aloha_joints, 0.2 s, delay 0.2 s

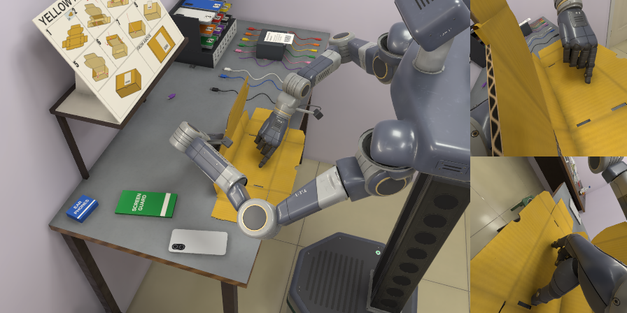R joints 50 67 -100 115 64 -50 -31, 405 -44 12, 35 -1 -94, 0 100 -1, 73, tips 14 -13 122, 15 108 123, 6 43 74, -10 40 67, -21 39 60. L joints 24 66 -65 60 96 -86 -54, 517 59 38, -21 -3 -98, -3 100 -3, 26, tips 16 -19 106, 16 -76 108, 6 -43 74, -10 -40 66, -22 -39 59. Torso joints 541. Base. Camera 180 895 1005, 23 -65 -73, -95 -32 -2
[0.420, 1.157, -1.141, 1.056, 1.670, -1.502, -0.941, 0.27, 0.016, -0.019, 0.106, 0.016, -0.076, 0.108, 0.006, -0.043, 0.074, -0.010, -0.040, 0.066, -0.022, -0.039, 0.059, 0.880, 1.169, -1.743, 2.003, 1.116, -0.874, -0.536, 0.76, 0.014, -0.013, 0.122, 0.015, 0.108, 0.123, 0.006, 0.043, 0.074, -0.010, 0.040, 0.067, -0.021, 0.039, 0.060, 0.541, 0.000, 0.000, 0.000]

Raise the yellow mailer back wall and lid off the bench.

[0.618, 1.075, -1.222, 1.435, 1.548, -1.389, -0.853, 0.26, 0.017, -0.018, 0.107, 0.016, -0.075, 0.107, 0.006, -0.043, 0.074, -0.010, -0.040, 0.066, -0.022, -0.039, 0.059, 0.895, 1.151, -1.765, 1.970, 1.133, -0.844, -0.581, 0.61, 0.019, -0.004, 0.125, 0.016, 0.108, 0.122, 0.006, 0.043, 0.074, -0.010, 0.040, 0.067, -0.021, 0.038, 0.060, 0.539, 0.000, 0.000, 0.000]
